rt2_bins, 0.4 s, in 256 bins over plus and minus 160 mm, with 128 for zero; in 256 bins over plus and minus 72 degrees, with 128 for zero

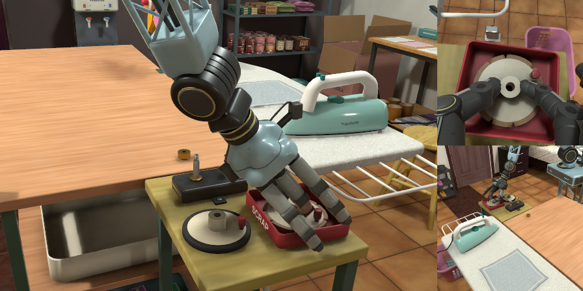R 786 33 43, 60 7 -80, 18 -98 4, 21, tips 0 -23 175, 30 95 176, 0 21 177, -30 94 176. Camera 497 -562 432, 22 88 -41, 97 -23 4

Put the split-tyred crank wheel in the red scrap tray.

0 128 128 128 128 128 128 217 128 109 136 128 128 128 128 158 144 128 128 128
